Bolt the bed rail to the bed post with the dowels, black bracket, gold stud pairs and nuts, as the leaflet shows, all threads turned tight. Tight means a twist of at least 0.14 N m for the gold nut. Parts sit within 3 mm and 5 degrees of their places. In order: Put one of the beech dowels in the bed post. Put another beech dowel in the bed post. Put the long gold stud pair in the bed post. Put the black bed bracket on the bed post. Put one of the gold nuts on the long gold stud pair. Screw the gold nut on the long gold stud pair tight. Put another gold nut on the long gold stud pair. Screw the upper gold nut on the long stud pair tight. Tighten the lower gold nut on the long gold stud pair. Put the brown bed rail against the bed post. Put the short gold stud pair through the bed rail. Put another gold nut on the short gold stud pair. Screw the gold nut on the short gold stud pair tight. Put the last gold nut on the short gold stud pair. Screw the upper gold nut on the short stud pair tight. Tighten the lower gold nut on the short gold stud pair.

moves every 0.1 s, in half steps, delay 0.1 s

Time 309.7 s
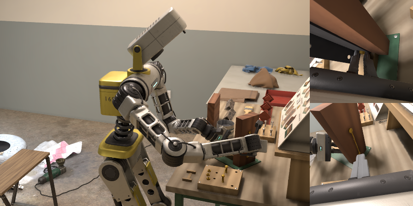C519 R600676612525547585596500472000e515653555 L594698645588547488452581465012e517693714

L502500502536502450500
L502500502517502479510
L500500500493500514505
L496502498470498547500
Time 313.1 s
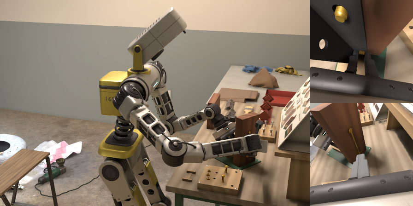C519 R600676613525547585596500472000e515653555 L593699644552577462421526444017e519692708

L502502502538500446500
L502504502553500426496
L502502502560500413500
L500500502559500417496
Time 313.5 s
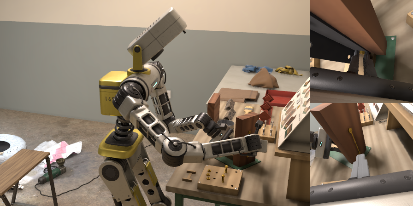C519 R600676613525547585596500472000e515653555 L594698645581557483442570458012e516693711

L500500500551502430500
L500500498532502455500
L498500498511502484510
L498500498487500521505e502498498
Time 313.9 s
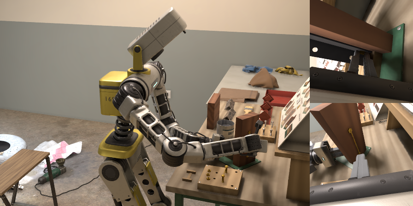C519 R600676613525547585596500472000e515653555 L594698645598520495479597484012e514693714

L494504496466500553500
L492504496451500576500
L496500498442500587500
L498500496441500583500
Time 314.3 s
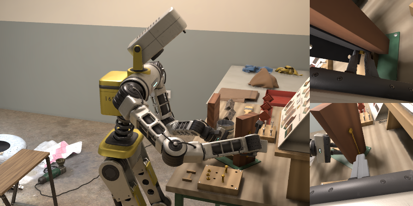C519 R600676613525547585596500472000e515653555 L593698645582555485444573460017e514693712

L500502496449502572500
L500502498466502547500
L498504498485500521492
L498506498511500486500
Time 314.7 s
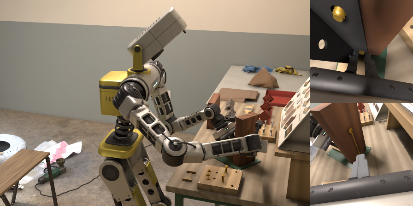C519 R600676613525547585596500472000e515653555 L594698644552577463421527444017e518692707

L500504500534500453500
L502504502551500428500
L504504504561500415500
L502502502561500415496e491504528
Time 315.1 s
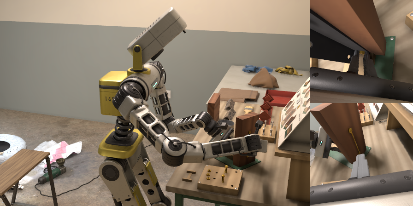C519 R600676613525547585596500472000e515653555 L594698645579559482440567457012e515693710

L500500500553502426500
L500500500536502450500
L498500498517502477510
L498500498493502512505
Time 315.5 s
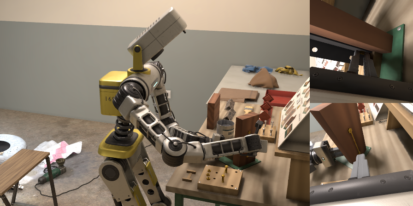C519 R600676613525547585596500472000e515653555 L594698645598521496479596484012e514693714

L494502496470500547500
L496500496453500572500
L496500496441500585500e511496474
L498498498441500583500
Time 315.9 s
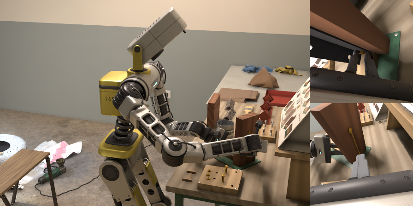C519 R600676613525547585596500472000e515653555 L594698644584553486446575462017e513693711

L498502498447502576500
L498504496462502554500
L498506496481500525500
L500504498507500488492
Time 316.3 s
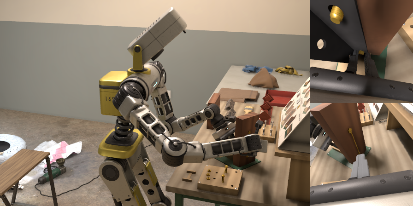C519 R600676613525547585596500472000e515653555 L593698644552577463421527445017e517692707

L504504504536500448500
L502500502542500442500
L498500500523500469496
hold
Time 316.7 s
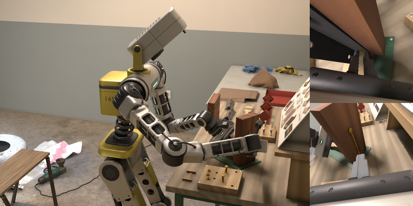C519 R600676613525547585596500472000e515653555 L594699644573564478434559453012e515693709

L500500500502500500496
hold
hold
hold
L500502500521500469500
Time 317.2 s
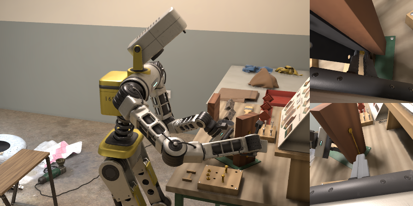C519 R600676613525547585596500472000e515653555 L594699644574564479435560454012e514693709

L502502502541500438500
L500500502551500426500
L500500500547502434500
L498500500530502459500
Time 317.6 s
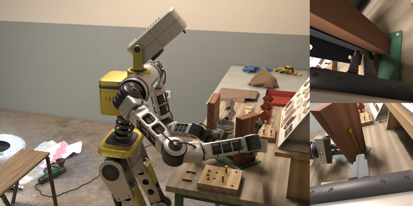C519 R600676613525547585596500472000e515653555 L594698645592537492462588472012e512694712

L498500498508502490510
L496500498483500527505
L494502496462500560500e495502484
L494506496447500578500
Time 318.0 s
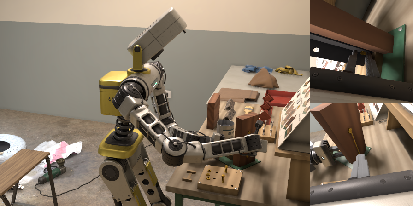C519 R600676613525547585596500472000e515653555 L594697645596527494472594479021e512694713

L494504496442500586500
L496502496443500580500
L502500498451500568500
L500502498468502545500
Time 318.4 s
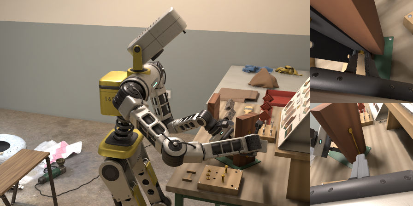C519 R600676613525547585596500472000e515653555 L593698644566570474429549449017e514693707

L498504498489502516492
L500504500513500479500
L500504500536500448496
L502504502551500428500
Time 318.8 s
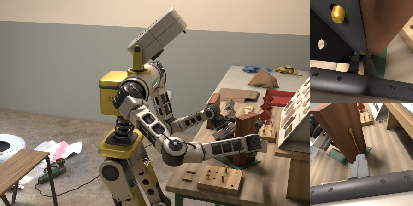C519 R600676613525547585596500472000e515653555 L594699644557575466423533446012e516692706

L504504504559500417496
L500502502559500419500
L500500500553500428500e501500522
L500500500536502450500
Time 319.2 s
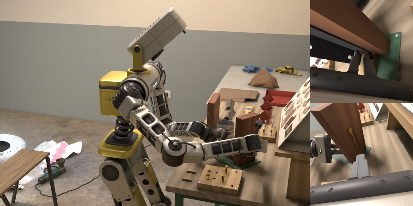C519 R600676612525547585596500472000e515653555 L594698645591541491459586469012e511694711

L500500498517502479510
L498500498493502514505
L494504496470502547500
L494502496453500568500
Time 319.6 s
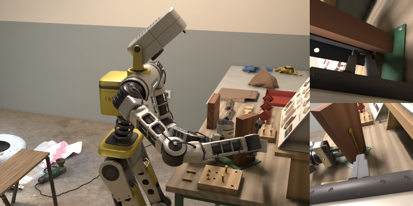C519 R600676613525547585596500472000e515653555 L594698645597525495474595482017e512694713

L496500496443500580500
L498498496443500582500
L500500498447502576500
L498504498460502556500
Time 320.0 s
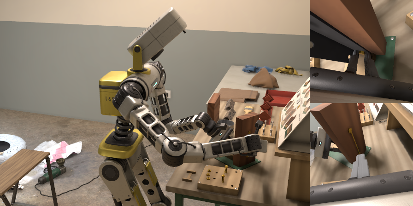C519 R600676613525547585596500472000e515653555 L594698644570567476432555451017e512693706

L498506498481500529500
L500506498504500496492
L502504500528500461500
L500504502545500436500
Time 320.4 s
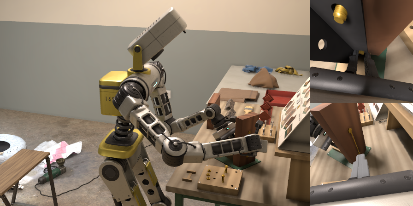C519 R600676613525547585596500472000e515653555 L594699644554576465422530445012e515692704

L502502502555500420500e480508539
L500500500559500417496e496504542
L500500500555502424500
L498498498544502440500
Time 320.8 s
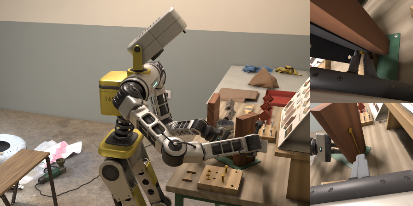C519 R600676613525547585596500472000e515653555 L594698645588545489454582466012e512694711

L498500498525502467500
L498500498502502498510
L496500496477500533505
L494504494459500562500
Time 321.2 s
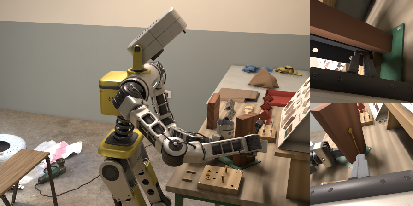C519 R600676613525547585596500472000e515653555 L594698645597522495478596483021e512694713

L496502496447500578500e507498474
L498500498443500584500
L500500498445502578500
L498502496453502566500
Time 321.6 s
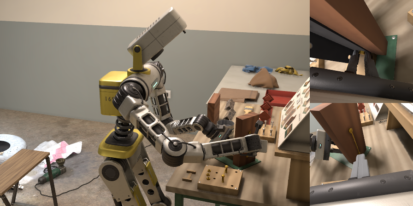C519 R600676613525547585596500472000e515653555 L594698644574564480435560454017e513693708

L500504496472502539500
L500506498494500508492
L502504500523500467500
L504500502543500438500
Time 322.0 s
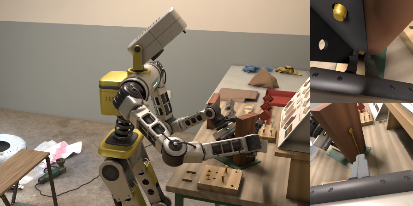C519 R600676613525547585596500472000e515653555 L594699644553577463421528445014e516692705

L500500498534500453500
L500500498513500481496
L500500498502502496496
hold
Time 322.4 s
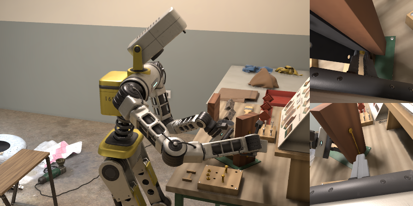C519 R600676613525547585596500472000e515653555 L594699644574564479435560454012e513693708

hold
hold
L502502500521500471490
L502500500542500440500
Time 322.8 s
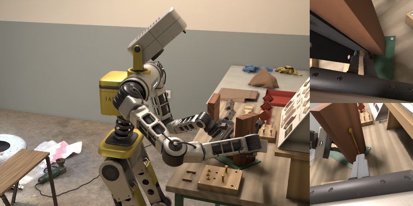C519 R600676613525547585596500472000e515653555 L594699645575562480436562455012e513693708

L500500500551500428500
L500498500547502432500
L500500498530502457500
L500500498508502490510
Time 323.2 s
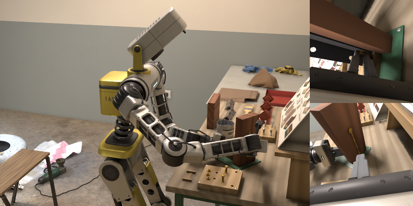C519 R600676613525547585596500472000e515653555 L594698645597523495476596483012e511694712

L498500496481500527505
L496504496462500558500
L496502496449500576500
L496500496441500585500
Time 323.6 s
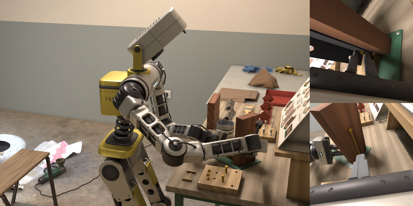C519 R600676613525547585596500472000e515653555 L594698644589545489454583468016e510694711

L498500498443500580500
L500502498451502570500
L500504498468502545500
L498504498489500516490
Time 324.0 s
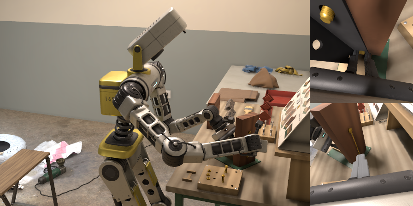C519 R600676613525547585596500472000e515653555 L594699644554576464422530445017e514692703

L500506500515498479500
L502504500536500448500
L504504502551500428500
L504502502559500417500e482508539
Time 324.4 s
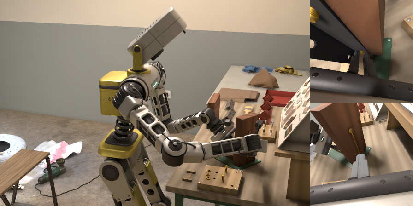C519 R600676613525547585596500472000e515653555 L594699644570567475431553451012e512693705

L502502500557502420500
L502500500551502428500
L500500498536502450500
L500500498517502477510
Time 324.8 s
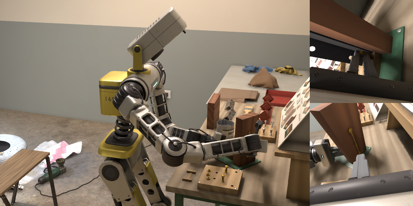C519 R600676613525547585596500472000e515653555 L594698645597525495474595481012e509694711

L498500498493502512505
L496506494470500547500e495500486
L494504494453500570500
L494502494443500582500
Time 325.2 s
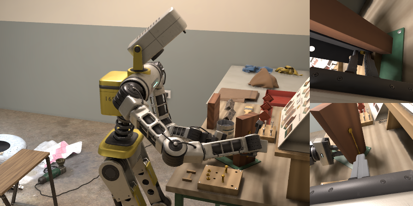C519 R600676613525547585596500472000e515653555 L594698645591540491459586471016e509694711

L496500496443500582500
L498502496447502574500
L498504498460502556500
L498504498479502529500
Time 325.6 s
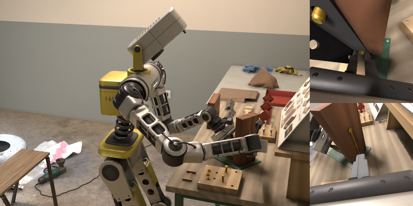C519 R600676613525547585596500472000e515653555 L594699644557575467423534446017e513693703

L500504498504500496490
L502504500528498461500
L502504500545500436500
L502504502555502422500e482510545
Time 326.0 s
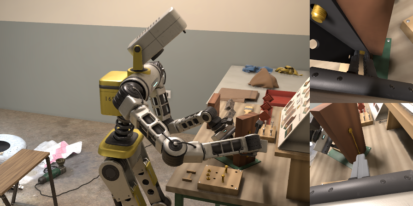C519 R600676613525547585596500472000e515653555 L594699645566570473429548449012e513693704

L502502500559502417500e494506544
L502500500555502424500
L500500498544502440500
L500500498525502467500
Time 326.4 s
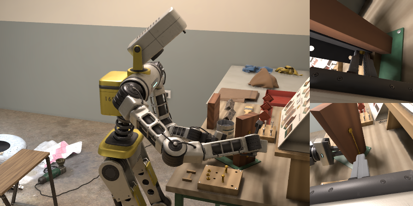C519 R600676613525547585596500472000e515653555 L594698645595529494470593478012e510694711

L498500498502502498510
L496500496477502533505
L494506494459500562500e497500480
L494502494447500578500
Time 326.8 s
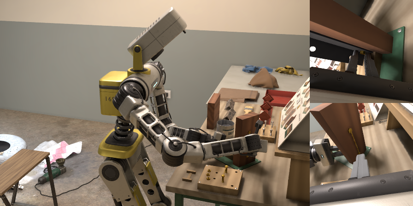C519 R600676613525547585596500472000e515653555 L594698645593536492463589473016e510694712

L496502496443500584500
L498502496445502578500
L498504496453502564500
L498504498472500539500
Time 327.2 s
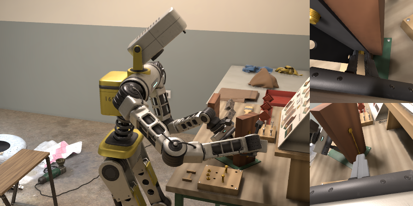C519 R600676613525547585596500472000e515653555 L594698644560574469425539447017e513693705

L500504498494500508490
L502504500525500467500
L500504500544500440500
L500502500534502453500
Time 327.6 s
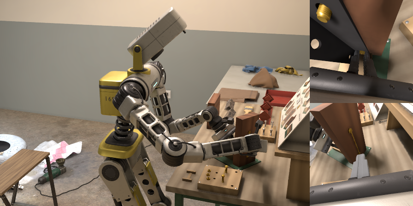C519 R600676613525547585596500472000e515653555 L594699644564571472427545448012e514693704

hold
hold
hold
L502504500527500465500
